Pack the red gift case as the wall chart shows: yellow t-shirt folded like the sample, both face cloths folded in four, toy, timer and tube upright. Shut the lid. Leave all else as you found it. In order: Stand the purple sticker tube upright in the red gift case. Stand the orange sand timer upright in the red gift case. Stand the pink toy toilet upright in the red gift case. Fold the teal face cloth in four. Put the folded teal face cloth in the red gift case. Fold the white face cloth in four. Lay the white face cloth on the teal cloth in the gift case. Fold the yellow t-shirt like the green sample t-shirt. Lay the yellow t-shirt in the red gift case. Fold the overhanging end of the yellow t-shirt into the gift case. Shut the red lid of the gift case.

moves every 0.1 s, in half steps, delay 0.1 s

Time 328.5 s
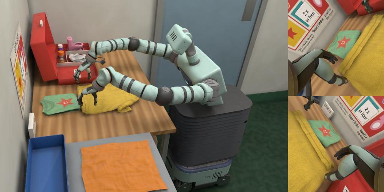C533 R428705605500600500417500445056t512505605i518573605m503573605e495672675 L445705545500600499600500505056t512495605i518427605m503427605e539675525

R564474541500494500500e507480572 L571474502500510500500
R577478550501492499500e513484581 L586476504501510499500e553484440
R581482555501492499500e519490583 L593482505501510499500
R578488555500492497500e523492579 L592488507501510499500
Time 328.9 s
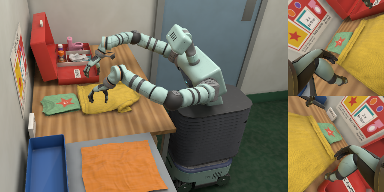C533 R443701615499600500420499441056t512505605i518573605m503574605e499667694 L463701545499600499600501498056t512495605i518427605m503427605e552671511

R572494552500492497500 L588492508500510497500
R567498552500494497500 L582498508500510497500
R563502553500494497500 L578502509501510499500
R558506555501494499500 L575504512501510499500
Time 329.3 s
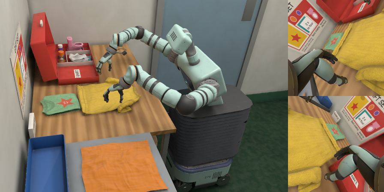C533 R458701627499600500423499437056t512505605i518573605m503574605e505666710 L481701547499600499600501490056t512495605i518427605m503427605e564670502

R553506552501494499500 L569506512500510497500
R540506539 L552506510
R526504522500498497500 L533506507501504499500
R513502510 L516502504
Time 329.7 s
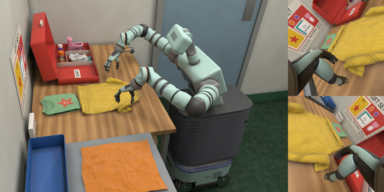C533 R467703635500600500425500434056t512505605i518573605m503574605e512666720 L492703549499600499599501485056t512495605i518427605m503427605e572670498

hold
hold
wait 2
R501496501
R500496500
